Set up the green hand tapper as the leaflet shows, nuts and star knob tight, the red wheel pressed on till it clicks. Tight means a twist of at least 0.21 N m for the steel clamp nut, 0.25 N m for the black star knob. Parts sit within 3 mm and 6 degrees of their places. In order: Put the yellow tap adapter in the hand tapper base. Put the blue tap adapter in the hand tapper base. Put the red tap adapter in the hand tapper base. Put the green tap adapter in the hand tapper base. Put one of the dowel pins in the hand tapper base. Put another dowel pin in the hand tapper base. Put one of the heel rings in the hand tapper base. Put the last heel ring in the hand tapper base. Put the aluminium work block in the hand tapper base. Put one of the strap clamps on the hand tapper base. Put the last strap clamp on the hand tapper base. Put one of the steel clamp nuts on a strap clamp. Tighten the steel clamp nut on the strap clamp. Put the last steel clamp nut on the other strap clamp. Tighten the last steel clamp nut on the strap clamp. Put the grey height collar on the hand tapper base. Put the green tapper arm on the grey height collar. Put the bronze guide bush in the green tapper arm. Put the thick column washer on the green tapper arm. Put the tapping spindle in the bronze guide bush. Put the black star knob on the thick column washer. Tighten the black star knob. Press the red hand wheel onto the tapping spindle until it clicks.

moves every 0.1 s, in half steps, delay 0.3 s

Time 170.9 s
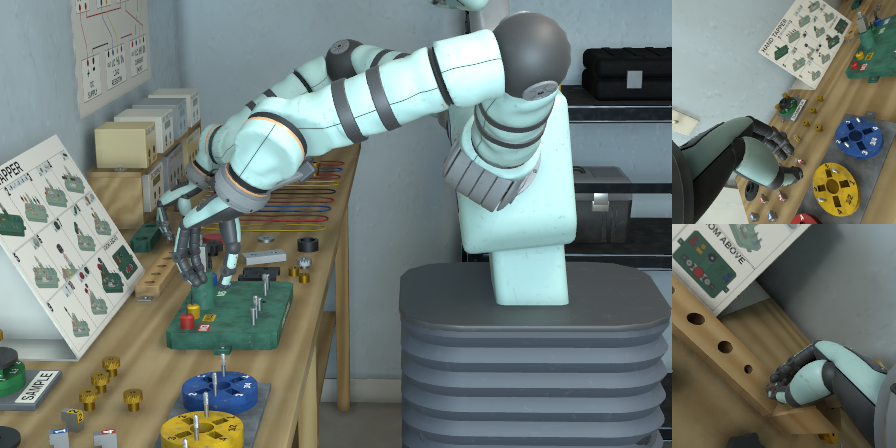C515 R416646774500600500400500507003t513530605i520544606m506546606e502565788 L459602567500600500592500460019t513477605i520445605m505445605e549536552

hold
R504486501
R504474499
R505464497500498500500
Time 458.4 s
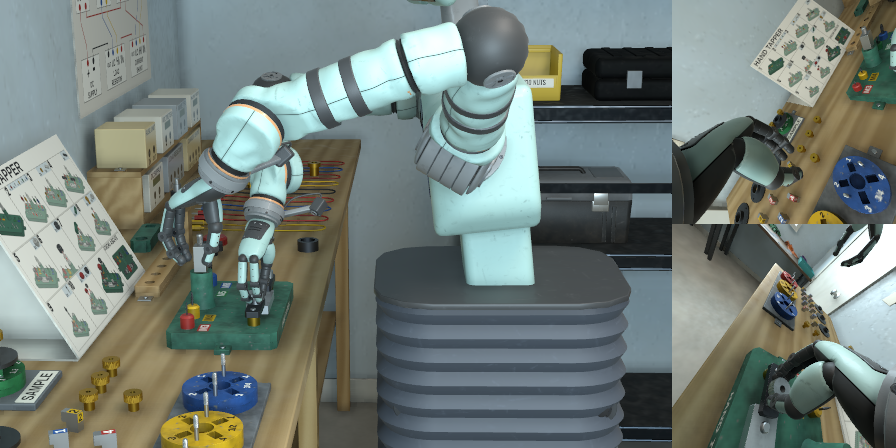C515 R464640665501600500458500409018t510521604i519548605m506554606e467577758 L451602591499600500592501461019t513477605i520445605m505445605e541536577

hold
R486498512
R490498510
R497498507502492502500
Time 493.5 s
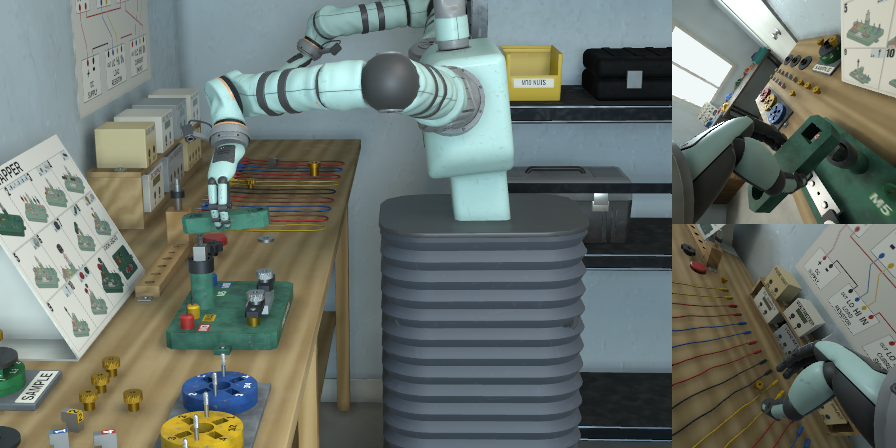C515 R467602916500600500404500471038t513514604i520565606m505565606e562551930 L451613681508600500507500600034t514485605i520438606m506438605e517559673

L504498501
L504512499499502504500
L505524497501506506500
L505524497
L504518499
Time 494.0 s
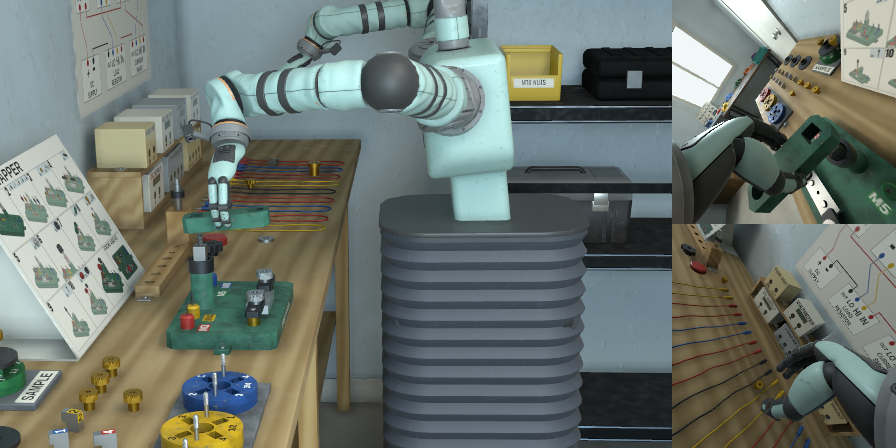C515 R467602916500600500404500471038t513514604i520565606m505565606e562551930 L451614681507600500507500600034t513485605i520438606m505438605e517559673

L502510500
L502504500
L504500499
L506498499
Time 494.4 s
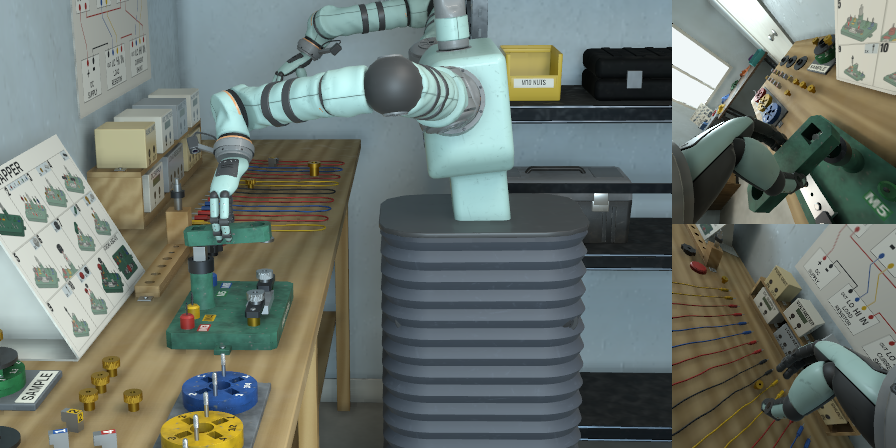C515 R467602916500600500404500471038t513514604i520565606m505565606e562551930 L452619681505600500509500600034t513485605i520438606m505438605e518560672

L506496499
L508496501
L506496503
L504496503t499475493
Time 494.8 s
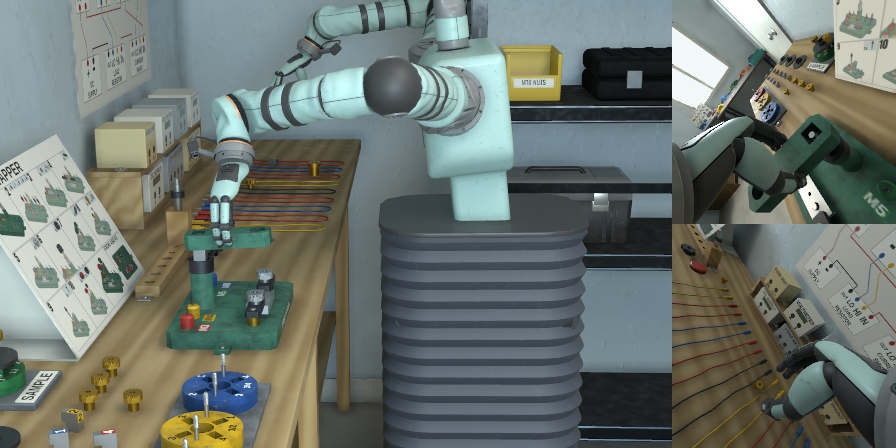C515 R467602916500600500404500471038t513514604i520565606m505565606e562551930 L452620681505600500509500600034t514485605i520438606m505438605e518560672

L502496500
hold
L502496498
L504496499
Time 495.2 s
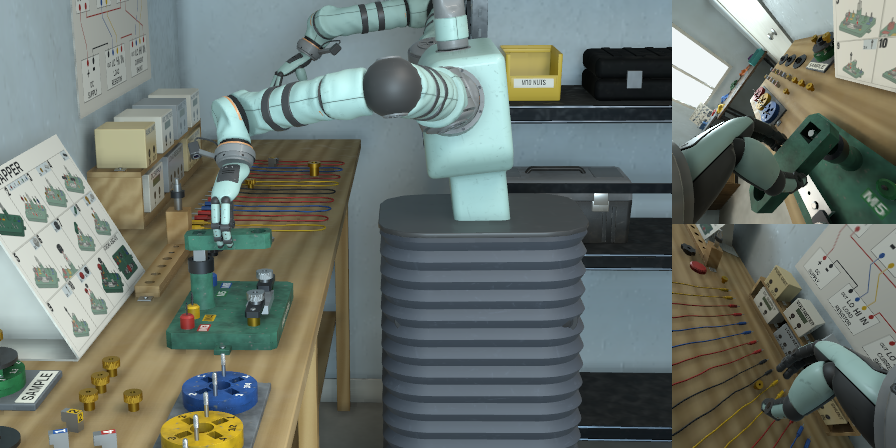C515 R467602916500600500404500471038t513514604i520565606m505565606e562551930 L452621681505600500509500600034t514485605i520438606m505438605e518560672

L504498501
L504498501
hold
hold
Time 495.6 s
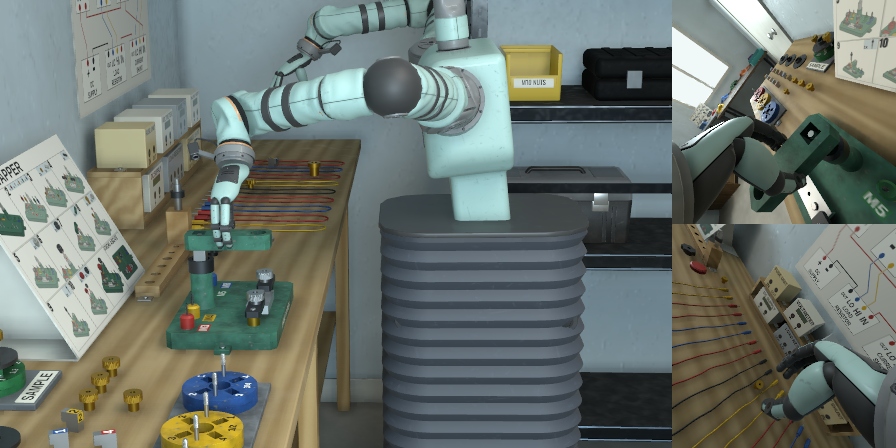C515 R467602916500600500404500471038t513514604i520565606m505565606e562551930 L452621681505600500509500600034t513485604i520438606m505438605e518561672

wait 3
L504504501
L504512501
L504512501500500502500
L504510501501500504500
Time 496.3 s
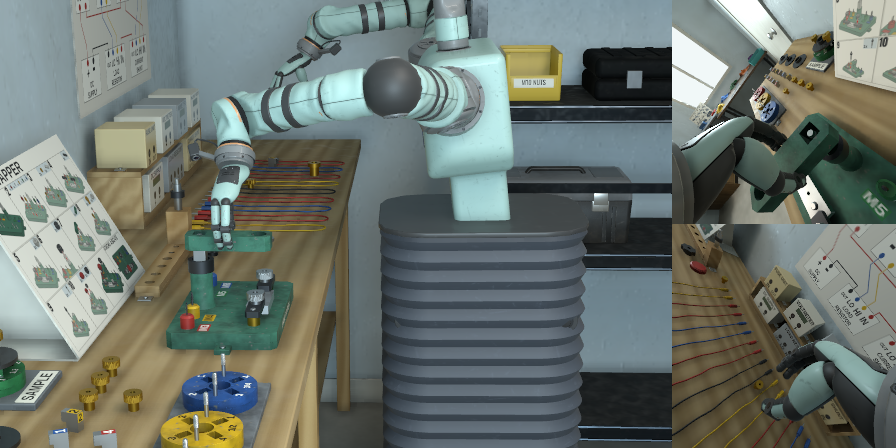C515 R467602916500600500404500471038t513514604i520565606m505565606e562551930 L452622681505600500509500600034t513485604i520438606m505438605e518561672

L504512501501500504500
L504514499501500504500
hold
hold
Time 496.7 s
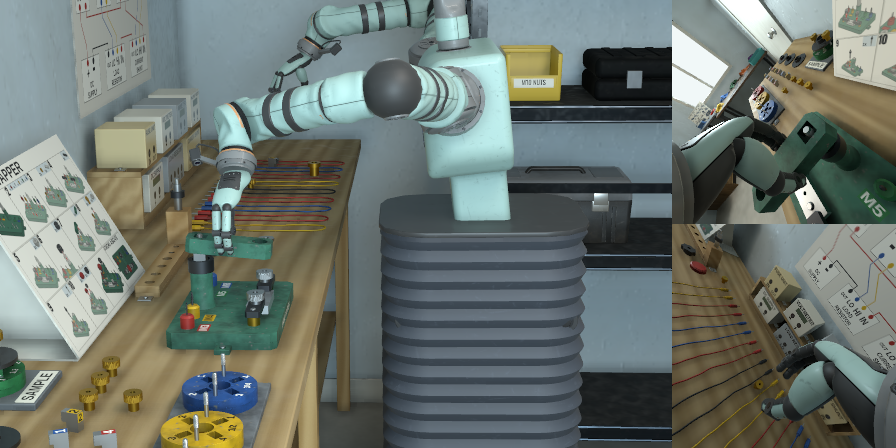C515 R468602917500600500404500471038t513514604i520565606m505565606e562551930 L452624681502600500509500600034t513485604i520438606m505438605e518561672

L502502500
L504494501
L504494501
hold
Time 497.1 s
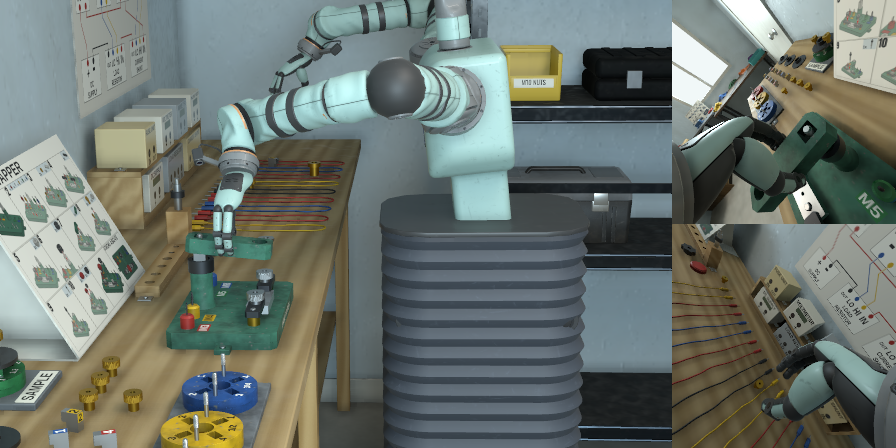C515 R468602917500600500404500471038t513514604i520565606m505565606e561551930 L452624681501600500509500600034t513484604i520438606m505438605e519561672

L504498501
L504502501
L504504501
L504508501
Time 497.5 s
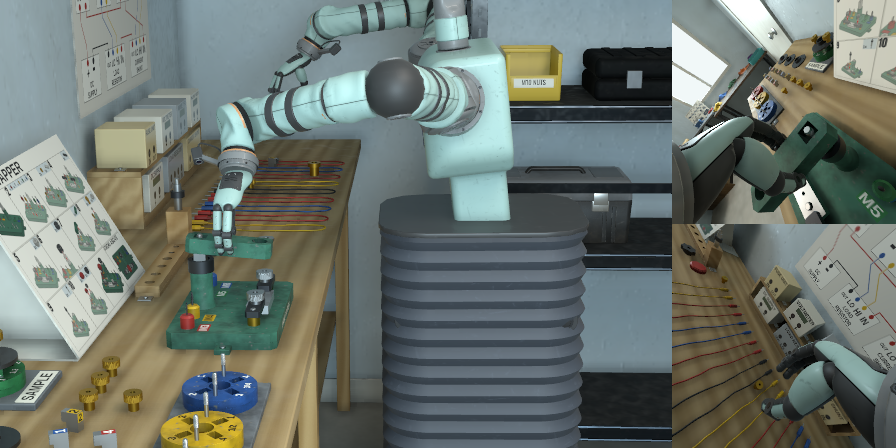C515 R467602916500600500404500471038t513514604i520565606m505565606e562551930 L452624681501600500509499600034t513484604i520438606m505438605e519561672

L504510501
L504512501
hold
hold
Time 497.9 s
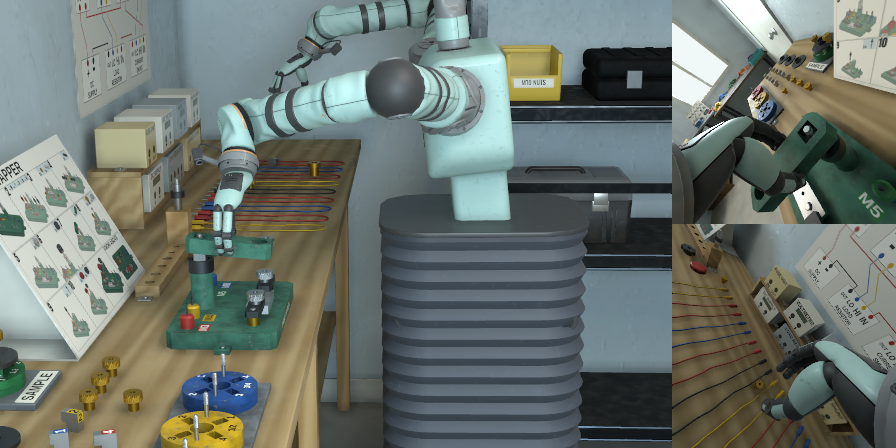C515 R467602916500600500404500471038t513514604i520565606m505565606e562551930 L452624681501600500509500600034t513484604i520437606m505438605e519561672

L502502500t499477493m500513497
L504494501
L504494501
hold
L504498501
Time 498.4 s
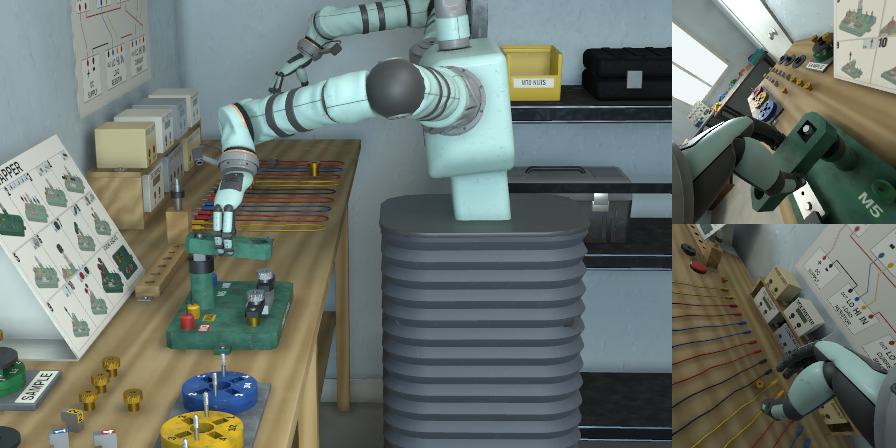C515 R467602916500600500404500471038t513514604i520565606m505565606e561551930 L452624681501600500509500600034t513484604i520437606m505437605e519561672

L504502501
L504506501
L504508501
L502510500
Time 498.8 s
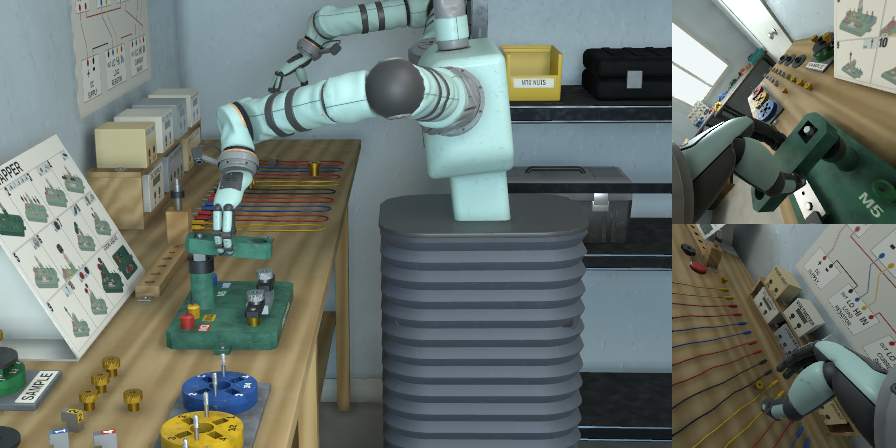C515 R467602916500600500404500471038t513514604i520565606m505565606e562551930 L452624681501600500509500600034t513484604i520437606m506438606e519561672

L502512500
hold
hold
L504502501
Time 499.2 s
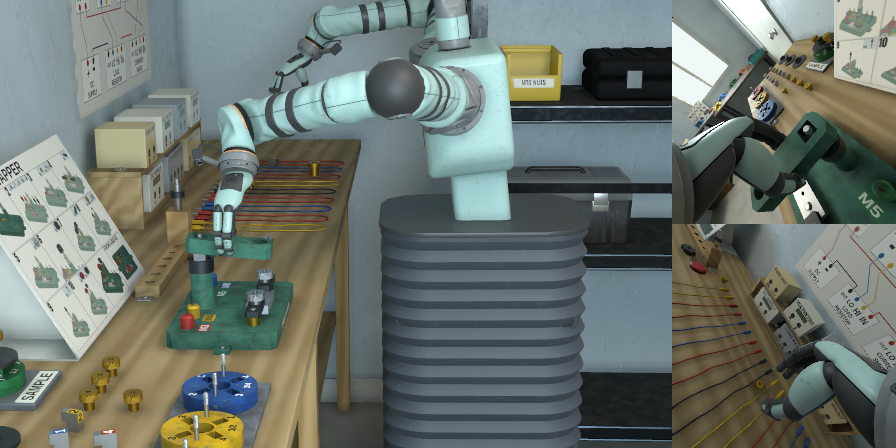C515 R468602917500600500404500471038t513514604i520565606m505565606e561551930 L452624681501600500509500600034t513484604i520437606m506438606e518561672

L504494501
L504494501
hold
L504498501
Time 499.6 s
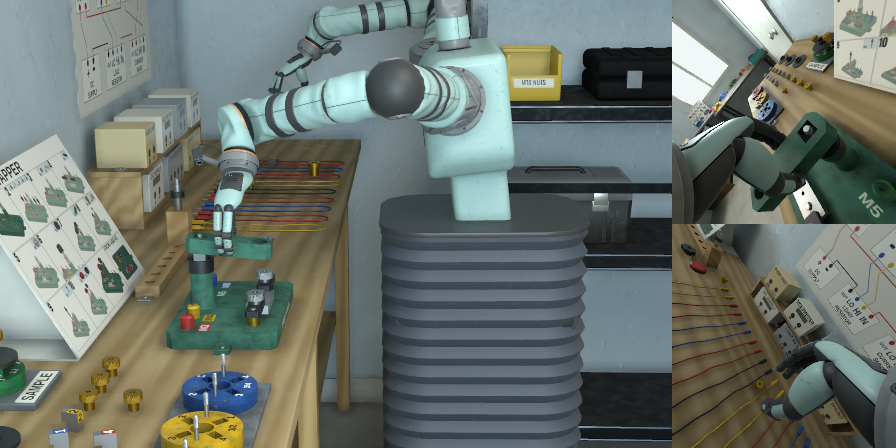C515 R467602916500600500404500471038t513514604i520565606m505565606e561551930 L452624681501600500509500600034t513484604i520437606m506437606e519561672

L504502501
L504504501
L502508500
L502510500
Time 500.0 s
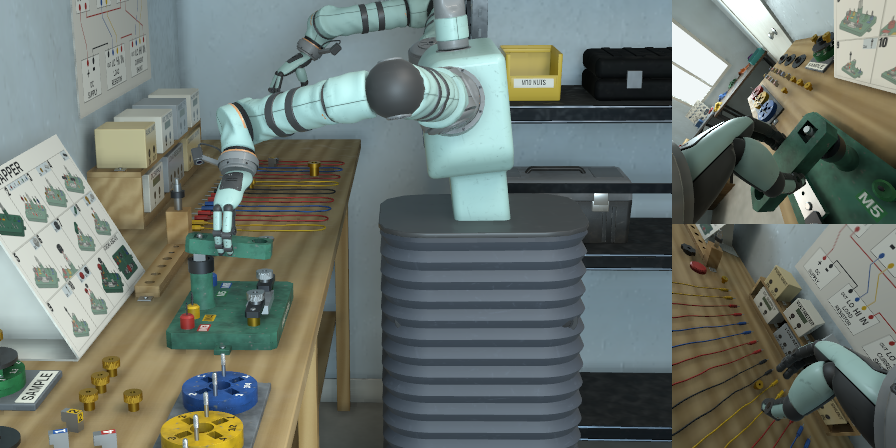C515 R467602916500600500404500471038t513514604i520565606m505565606e562551930 L452624681501600500509500600034t513484604i520437606m506437606e519561672

L504510501
hold
hold
L502504500
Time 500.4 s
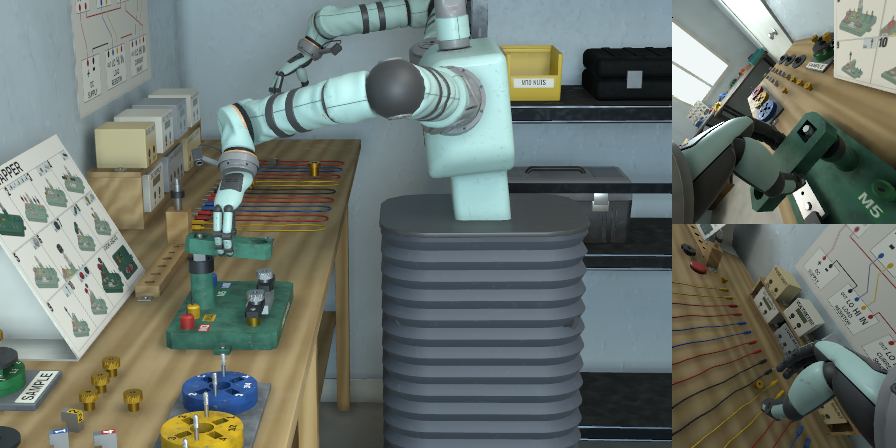C515 R468602917500600500404500471038t513514604i520565606m505565606e561551930 L452624681501600500509500600034t513484604i520437606m506437606e519561672

L502498500500502498500
L502494500500502490500
L502492500499500484500
L502492500
hold
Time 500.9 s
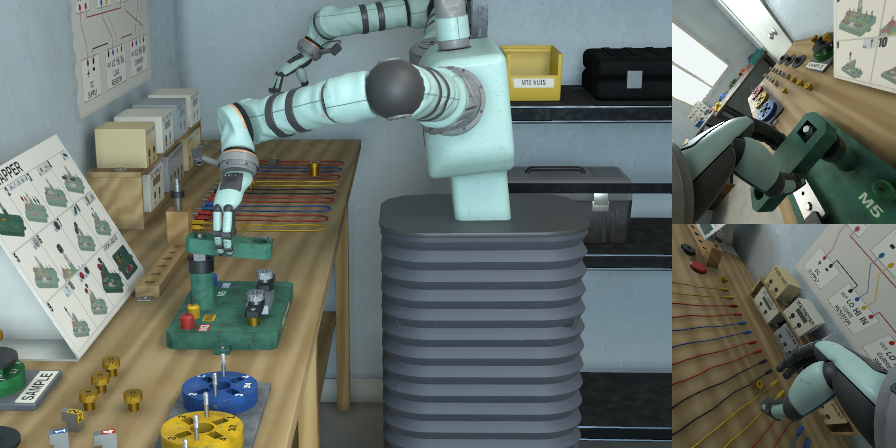C515 R467602916500600500404500471038t513514604i520565606m505565606e561551930 L452624681502600500509500600034t513484604i520437606m506437606e518562672

hold
hold
hold
L502494500499500492500
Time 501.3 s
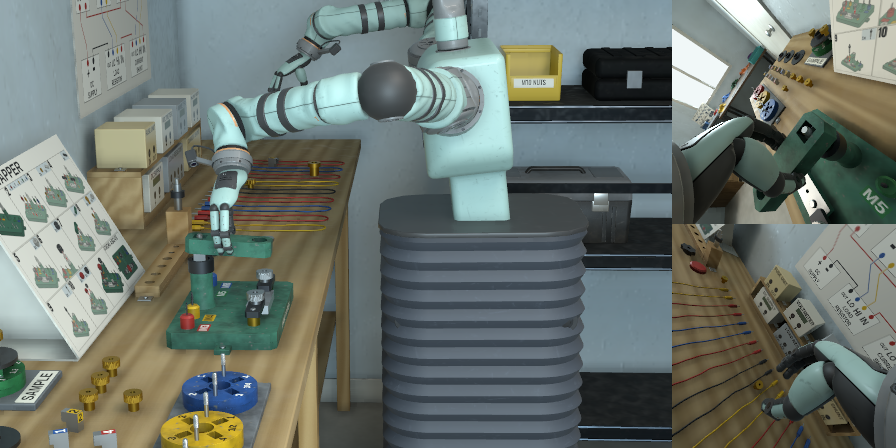C515 R467602916500600500404500471038t513514604i520565606m505565606e562551930 L452623681509600500509499600034t513484604i520437606m506437606e516562673

L502490502499500486500
L502490502498502489500
hold
hold
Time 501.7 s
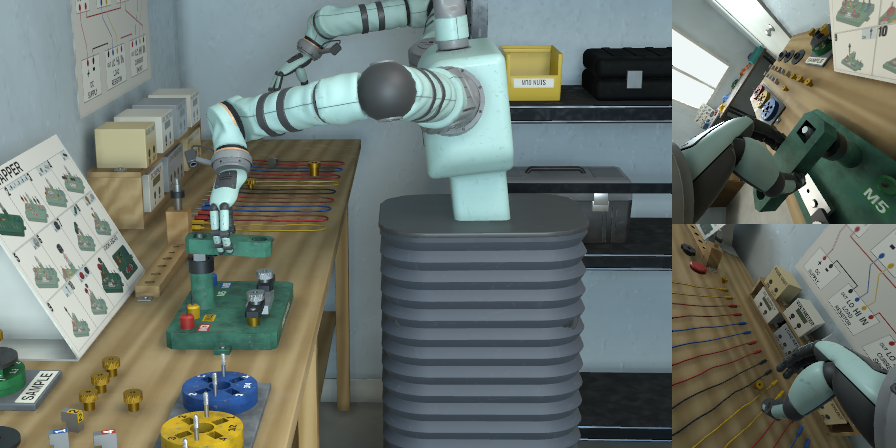C515 R467602916500600500404500471038t513514604i520565606m505565606e562551930 L452623681513599500509499600034t513484604i520437606m506437606e514562673

L504496501500500500500
L504496501
hold
hold
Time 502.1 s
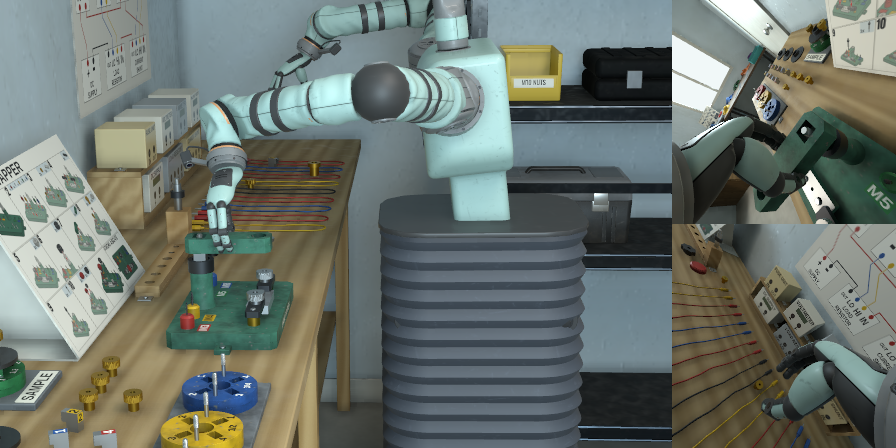C515 R467602916500600500404500471038t513514604i520565606m505565606e562551930 L452623681516599499509500600034t513484604i520437606m506437606e514563674

L504496501
L504498501
L504500501
L504502501
hold
L502498500t500477494i500514496m499514495
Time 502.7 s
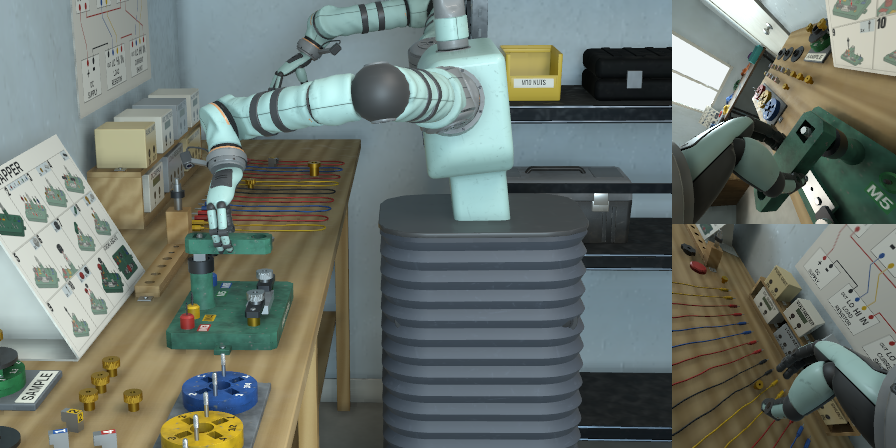C515 R467602916500600500404500471038t513514604i520565606m505565606e562551930 L452623681516599499509500600034t513484604i520437606m506437606e513563674

hold
hold
hold
L504498503
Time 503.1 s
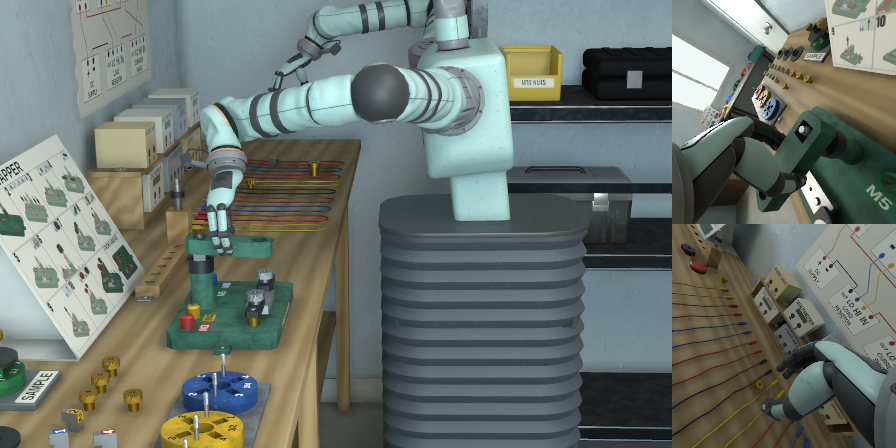C515 R467602916500600500404500471038t513514604i520565606m505565606e562551930 L452624681516599499509500600034t513484604i520437606m506438606e513563674

L504498503
L502498500
hold
hold
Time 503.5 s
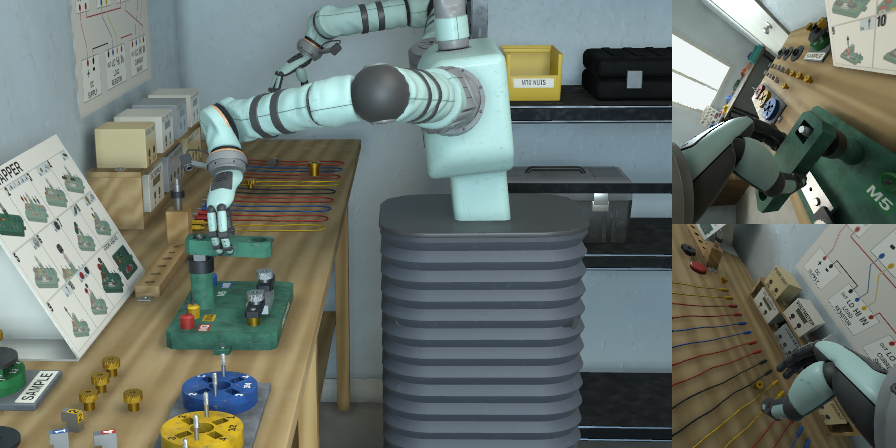C515 R467602916500600500404500471038t513514604i520565606m505565606e562551930 L452624681516599499509500600034t513485604i521438605m505438606e513563674

L504498503t500482496i499509498m499510497
Lt500494499i500503499m500503499
Lt500501500i500499500m500499500
Lt500501500i500499500m500499500
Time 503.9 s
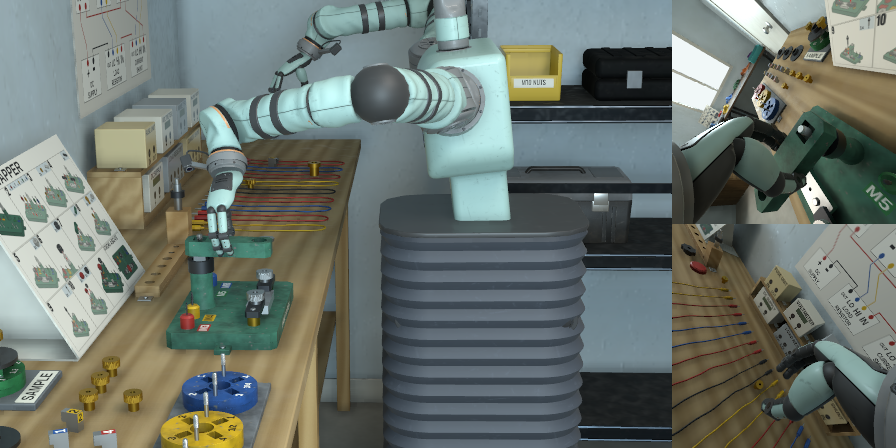C515 R467602916500600500404500471038t513514604i520565606m505565606e562551930 L452624681516599499509500600034t513485604i521438605m505438606e513563674

L502494500t499502500i500499500m500499500
Lt499502500i500498500m500498500
Lt500506500i500495500m500494500
Lt500508500i499491500m500491499
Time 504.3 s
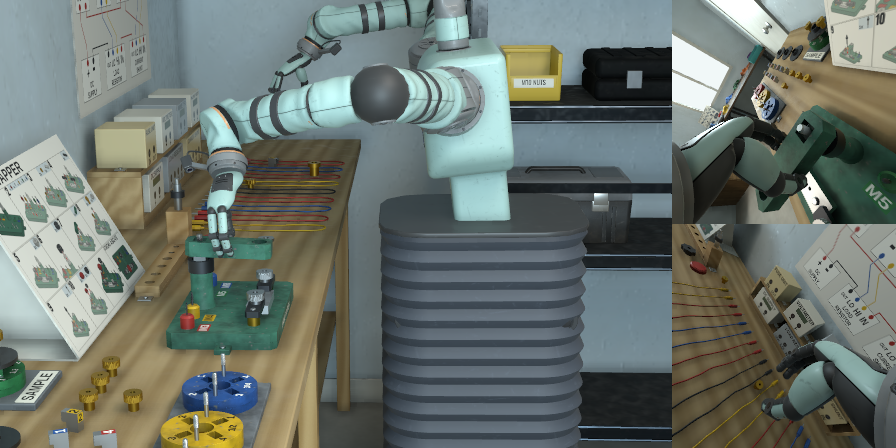C515 R467602916500600500404500471038t513514604i520565606m505565606e562551930 L452624681516599499509500600039t514487604i521435605m505436606e513563674

Lt500506500i499493500m500493499
Li499496500
Lm500499500
hold
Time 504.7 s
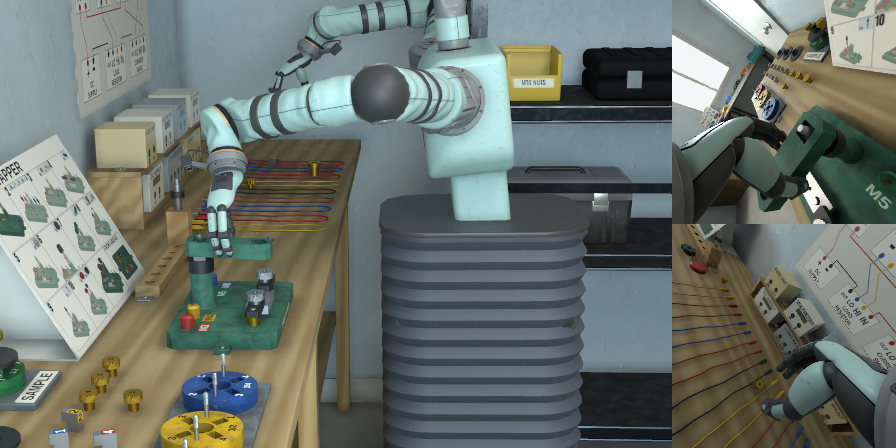C515 R467602916500600500404500471038t513514604i520565606m505565606e562551930 L452624681516599499509500600051t513492604i521429605m506429606e513563674

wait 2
L502498500502504500500
L500498500502510500500
L500496500502518500500
L500496500504526501500
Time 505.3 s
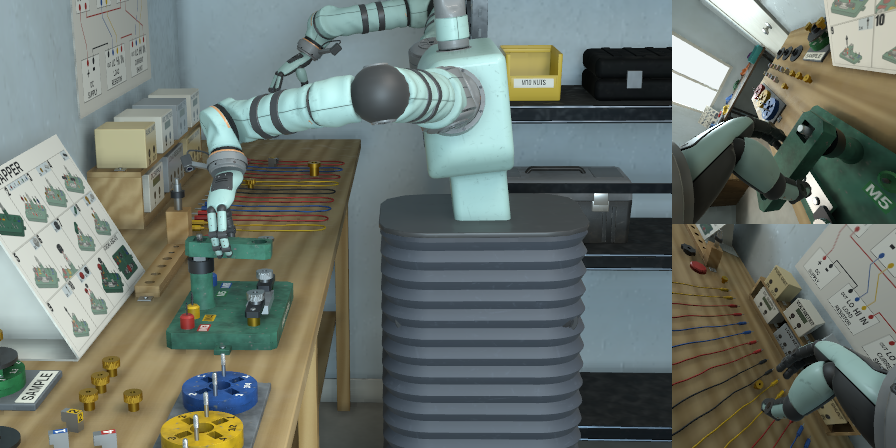C515 R467602916500600500404500471038t513514604i520565606m505565606e562551930 L452624681516599499511499599055t513494604i520427605m506427605e513563674

L500498500506532501500
L498498500506534503500
L498498500506536503500
L498496500506536503500
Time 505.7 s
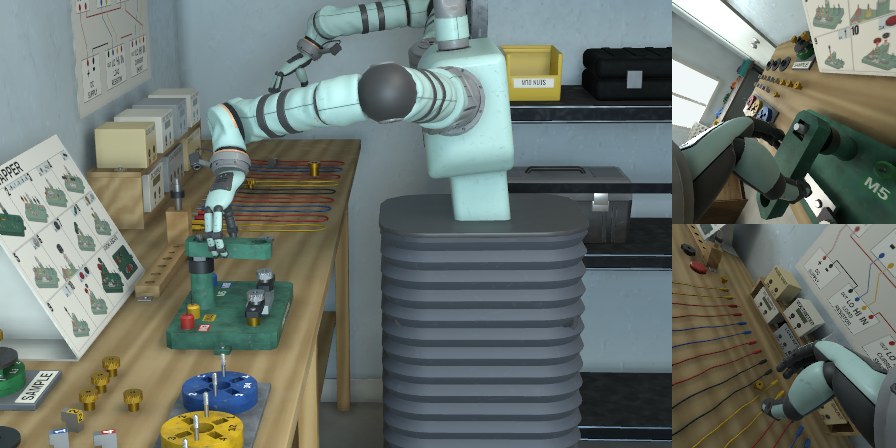C515 R467602916500600500404500471038t513514604i520565606m505565606e562551930 L451624681516599499529496596055t513494604i520427605m506427605e517562672

L498496502506536501500
L498496500506536501500
L498496500506536503500
L498498502506536503500i500501500
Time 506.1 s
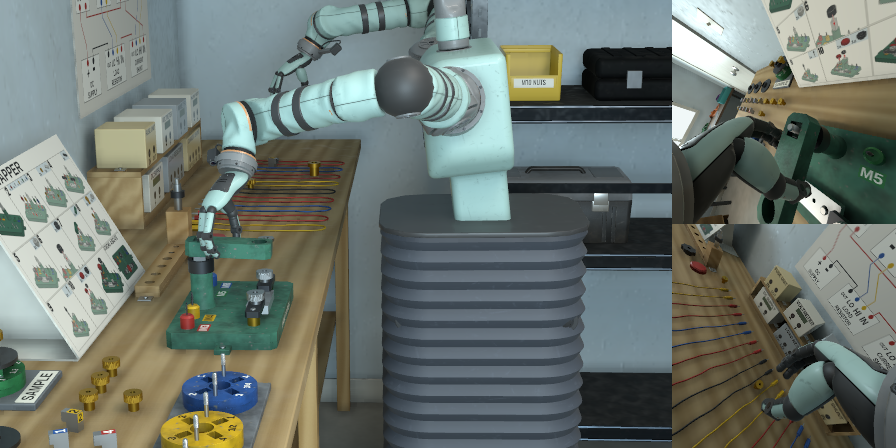C515 R467602916500600500404500471038t513514604i520565606m505565606e562551930 L450624681514599499554493584055t513494604i520427605m506427605e523560671

L496498501506536501500i500502500
L496496501506536501500t499499500i501504501
L497496504506538503500i502505501
L497496506506538503500t495496501i503504501m500501500
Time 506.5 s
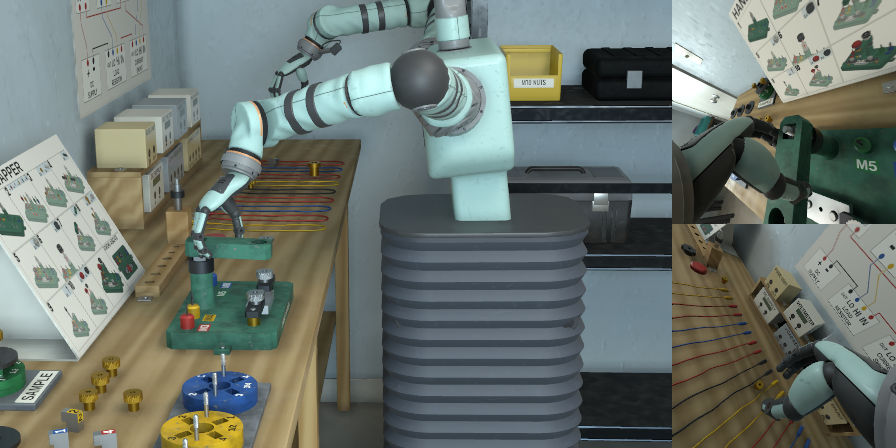C515 R468602916500600500404500470038t513514604i520565606m505565606e561551930 L449624681513599499575491565058t515496604i518424605m506427605e529557670

L497496507506538503500t493490500i504506500m500504499
L494498509506542503500t490481499i505509500m500507499
L494498511504544503500t487472497i506514500m501511498
L493498515504544503500t489470497i507514500m501510498
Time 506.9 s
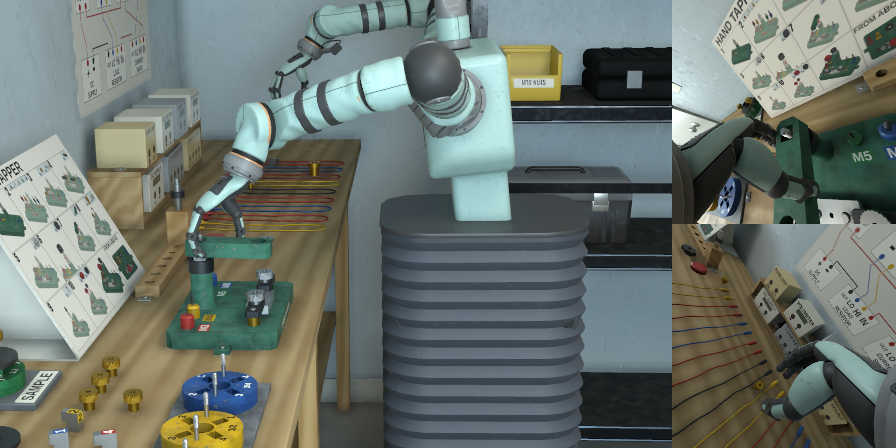C515 R468602916500600500404500470038t513514604i520565606m505565606e561551930 L449624680511599500588490546061t522499604i514423605m505427605e532555670

L491498517504548503500t485474499i508513501m502508499
L488498518504552503500t482480500i509511501m502504500
L487498524504554503500t476485502i509508501m502500501
L487498528501556504500t471489504i509505501m502497501
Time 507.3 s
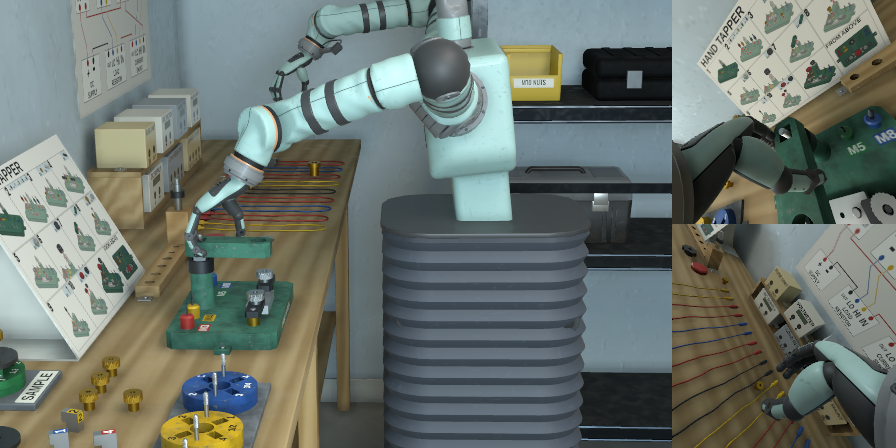C515 R468601915500600500404500470038t513514604i520565606m505565606e561551930 L449624679510600501597490524054t536495602i510425604m503433604e534553671

L486496532502558502500t467492506i510503501m502496501
L487498536502560502500t463494507i510501501
L488500541502562502500t460495509
L490500545502564502500t457492510i509500500m502499500
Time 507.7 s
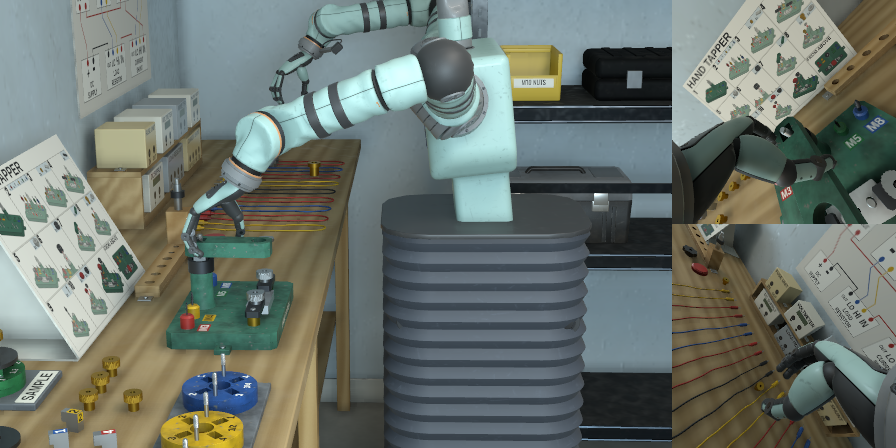C515 R468601915500600500404500470038t513514604i520565606m505565606e561551930 L447624676508600501600492496050t554494596i510430605m503433605e535553670

L491502549502564502500t456490511i509500500m502499500
L499492514498500500500t453493513i509497501
L501496516496490499500i508496501m502496501
Lt477490502
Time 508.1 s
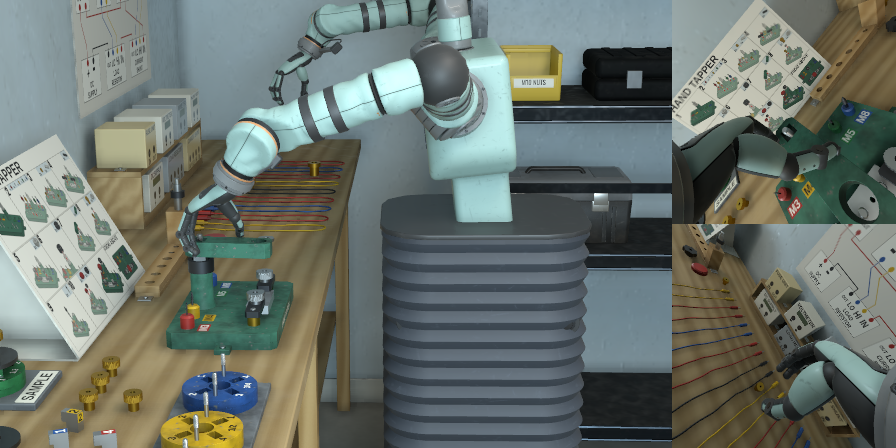C515 R468601914500600501404500470038t513514604i520565606m505565606e561551930 L446623674507600503595494470045t551493597i511436605m503436604e533555670

hold
L497508516
hold
L497506516
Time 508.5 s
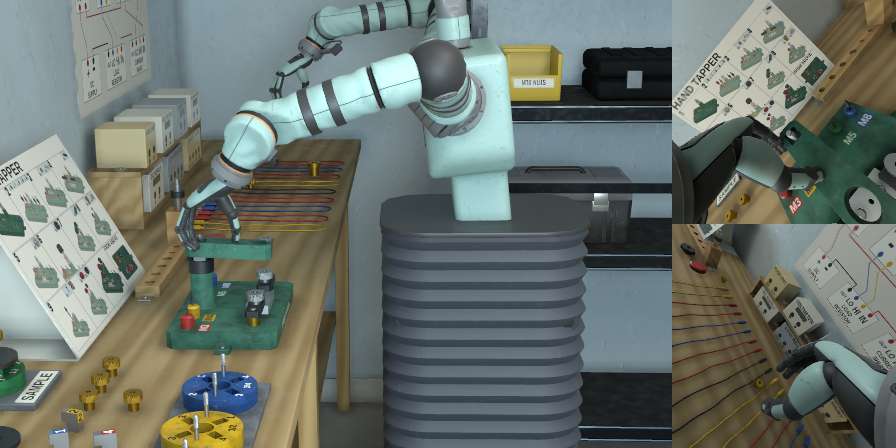C515 R468602917500600500404500471038t513514604i520565606m505565606e561551931 L446622675509600502598491480046t535493603i512435605m503434604e534554671

L497504514
L500504512
L500502510
L501502508
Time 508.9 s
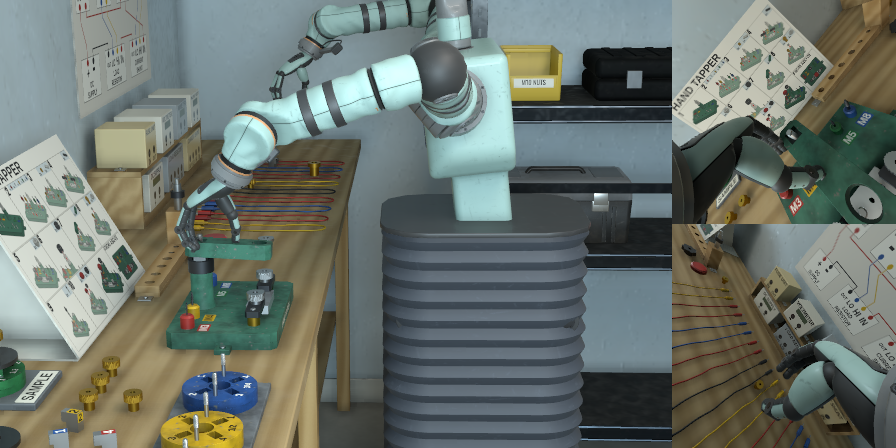C515 R468602916500600500404500471038t513514604i520565606m505565606e561551931 L446622675509600502597491479046t536493602i512435605m504433604e533554670

L501500508
L501500508
L501498506
L501498504
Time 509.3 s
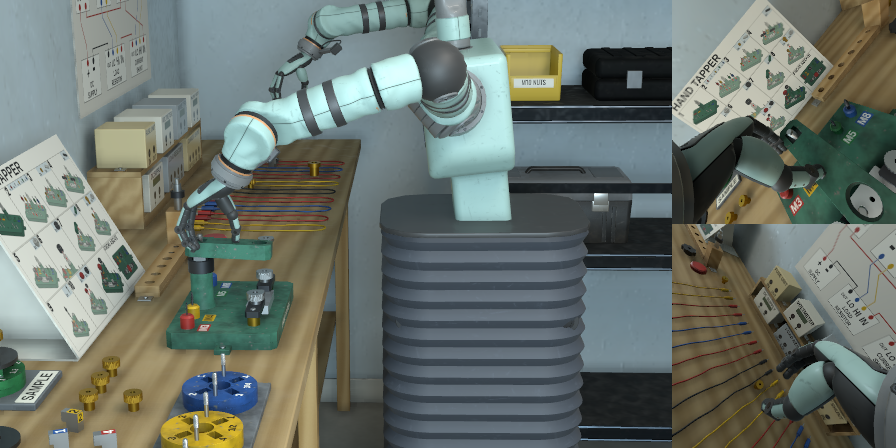C515 R468602916500600500404500471038t513514604i520565606m505565606e561551930 L446621674509600502597492479046t537492602i513434605m504432605e534554670

L501496504t477495502i507497500m501499500
L501494504t477497502m501498500
L501492504t476499502i506496500
L501490504i506496500m501498500
L501486504501508504500t477501502
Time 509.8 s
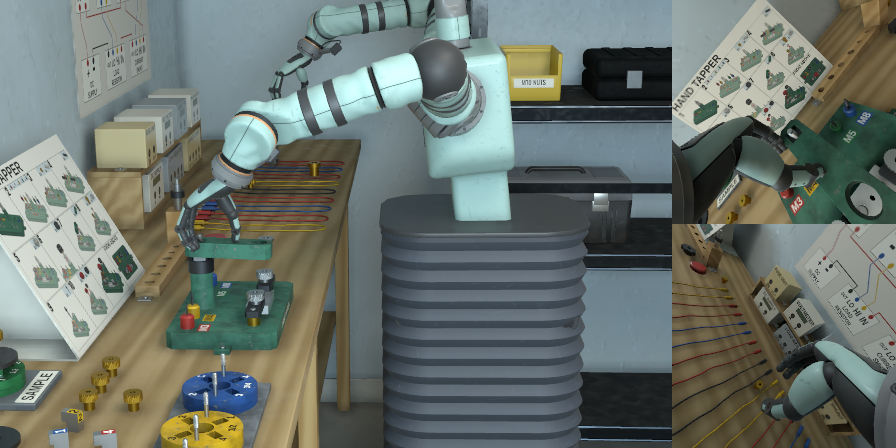C515 R467602916500600500404500471038t513514604i520565606m505565606e561551930 L446621674509600502597492478046t537491602i514433605m504431605e534554670

L502484509501506506500t491503500i504496500
L504482511499506508500t497504500i502494500m500498500
L504478511499504508500i503493500
L505476505500502510500i503496500
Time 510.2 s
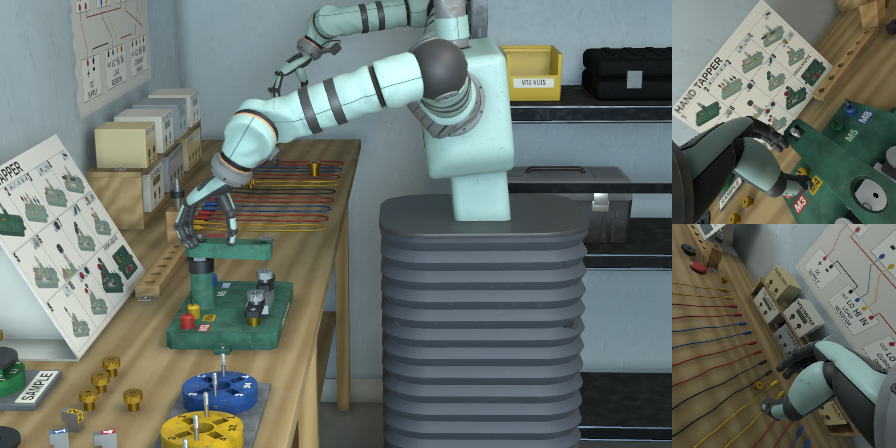C515 R467602916500600500404500471038t513514604i520565606m505565606e561551930 L446620673507600501597494476047t514490604i517432605m505429605e535553671

L504484501501502508500i501500500
L502490498
L500494498500500502500
hold
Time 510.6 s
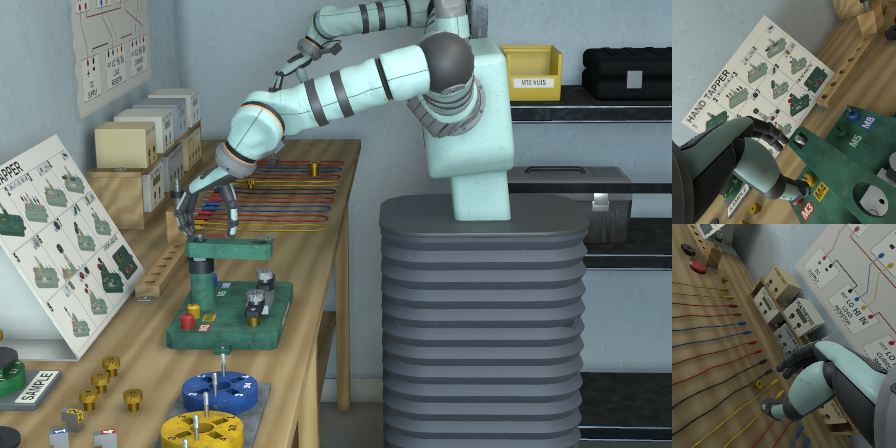C515 R467602917500600500404500471038t513514604i520565606m505565606e562551930 L446615675500600500597500474055t513494604i520426605m505428605e538551671

hold
hold
hold
hold
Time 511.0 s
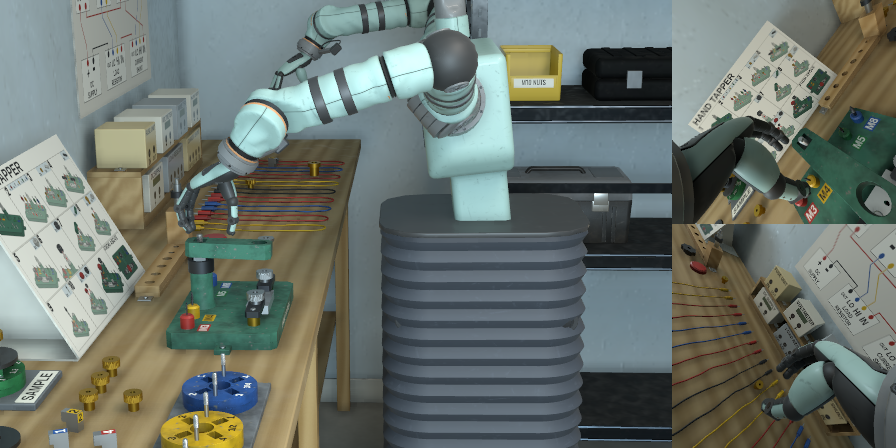C515 R467602916500600500404500471038t513514604i520565606m505565606e561551930 L446615674499600500597501474054t512494604i520427605m505428605e538551671

L504498499
hold
L502498498
hold
hold
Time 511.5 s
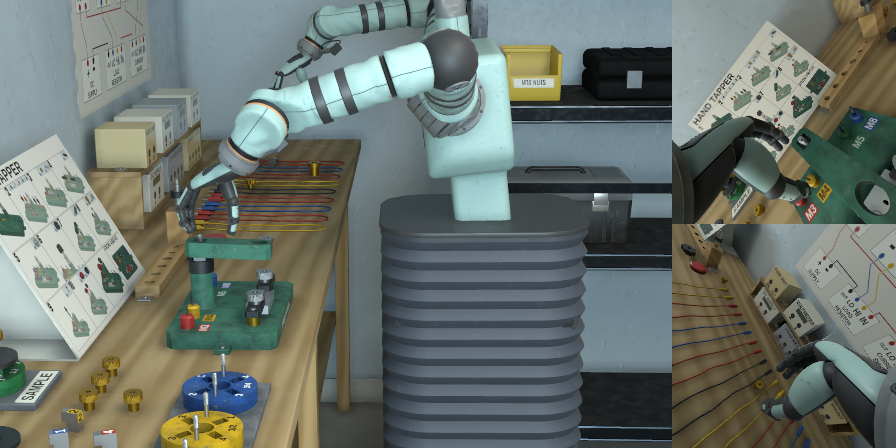C515 R467602916500600500404500471038t513514604i520565606m505565606e561551930 L446615674499600500597501474054t512494604i520427605m505428605e539550671

L496496509500496500500t500496500i500503500m500503500
L488494520500490500500t500491500i500509500m500508500
L482496529500484498500t500487500i500513500m500512500
L480498533500482498500t500488500i500512500m500512500
L485502526500486500500t500490500i500511500m500511500
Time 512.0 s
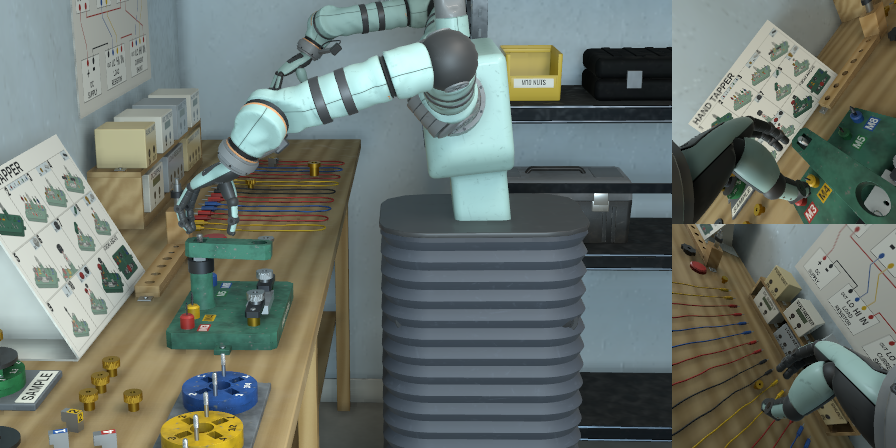C515 R467602916500600500404500471038t513514604i520565606m505565606e561551930 L445615675499600500597501476052t512493604i520428605m505429605e538551671

L493506517500490502500t500498500i500501500m500501500
L499502508t501490498i499505499m500504499
Lt500498500i500502500m500502500
Lt500496499
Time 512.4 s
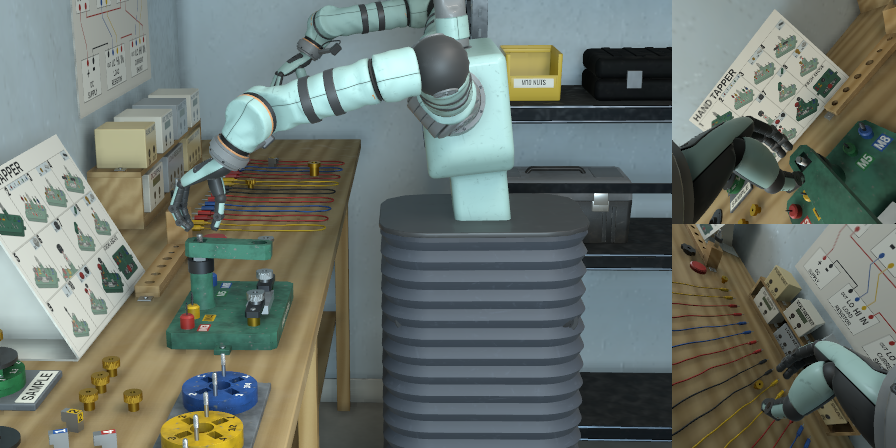C515 R467602916500600500404500471038t513514604i520565606m505565606e561551930 L441616681500600500599500488025t512480604i520443605m505443605e535553671

Lt501489497i500507498m500506498
L502498500t500499500i500501500m500501500
Lt501493498i499504499m500504499
Lt499507502i500497501m500498501
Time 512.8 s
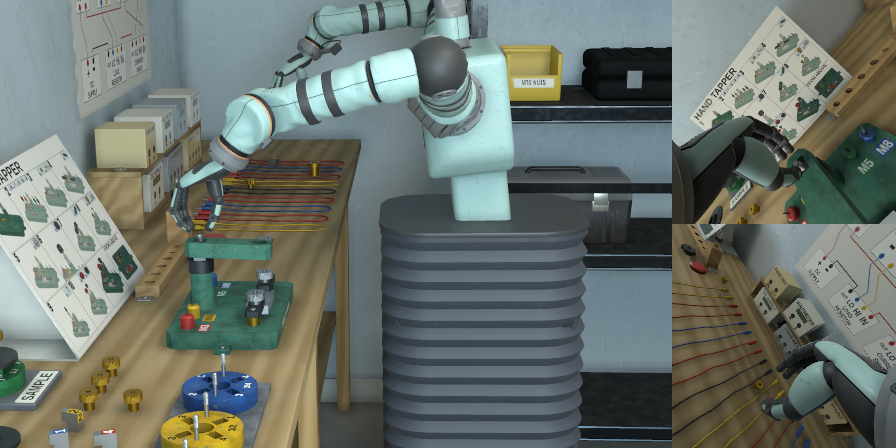C515 R467602916500600500404500471038t513514604i520565606m505565606e561551930 L441616682499600500599501489018t513475604i520445605m505445605e534553671

Lm500498501
Li501497501
Lt500503501
hold
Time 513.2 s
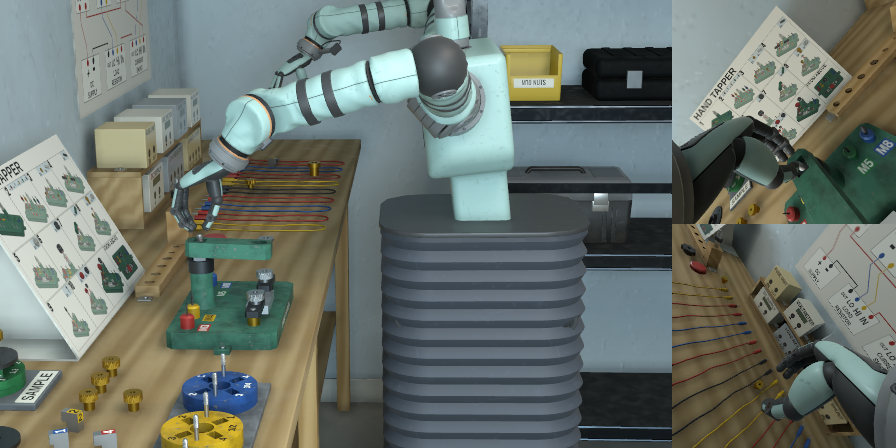C515 R467602916500600500404500471038t513514604i520565606m505565606e561551930 L441616682499600500599501489015t513474604i519447605m505446604e534553671

hold
L502506500
L502516500
L502514498
L502508498
